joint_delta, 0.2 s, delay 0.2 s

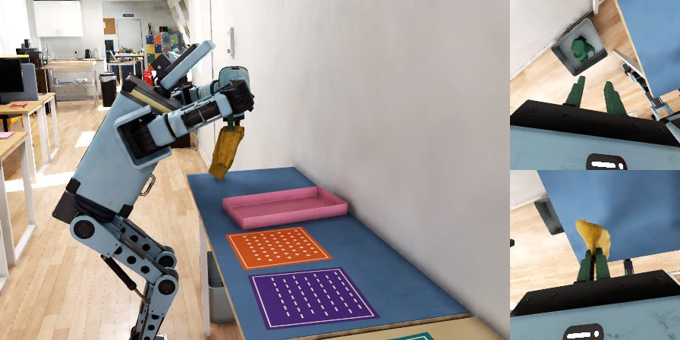R joints 144 12 -84 100 113 -91 92, 408 32 223, 0 8 -100, -2 -100 -8, 6. L joints 136 61 -92 114 100 -96 9, 465 300 137, 0 0 -100, -70 -71 0, 36. Torso joints 330. Base. Camera 104 -1976 589, 19 95 -26, 98 -20 -1

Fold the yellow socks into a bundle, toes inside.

R449595504596462559477497 L501500501500501500500500
